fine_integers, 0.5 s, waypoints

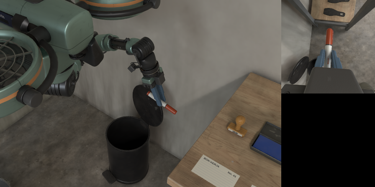R 308 257 860, 30 8 -95, -3 -99 -10, 16. Camera 696 -488 1720, -39 60 -70, 84 55 1
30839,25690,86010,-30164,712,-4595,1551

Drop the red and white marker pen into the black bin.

18485,29131,71175,-29749,321,-1503,0
